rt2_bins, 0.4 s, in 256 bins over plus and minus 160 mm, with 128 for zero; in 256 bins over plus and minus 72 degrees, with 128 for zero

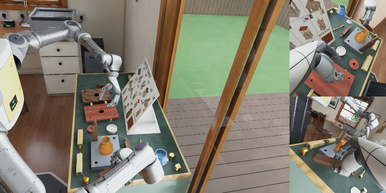R 527 -224 66, -29 27 -92, -31 88 35, 18, tips 16 34 134, 25 68 135, 8 67 135, -11 44 62. L 500 172 128, -65 -26 -72, -70 56 44, 41, tips 14 -22 134, 25 -79 136, 7 -80 135, -11 -43 71. Base. Camera 452 -827 866, 22 79 -57, 97 -21 9

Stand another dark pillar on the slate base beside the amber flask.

0 132 140 148 155 93 155 247 128 128 127 128 128 128 128 128 128 128 129 127 135 195 120 155 125 175 153 128 128 128 128 128 128 128 128 128 128 128 128 128 128 128
